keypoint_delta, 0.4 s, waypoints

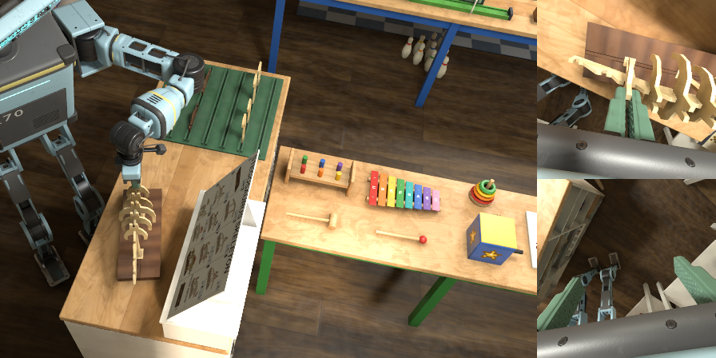R -680 1194 657, 0 100 0, -79 0 -61, 110. L -264 1365 944, 1 100 1, 10 1 -100, 5. Base. Camera 1567, 8 81 58, 100 -9 0

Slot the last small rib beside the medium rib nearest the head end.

L500523501499501504500501494 B500500500
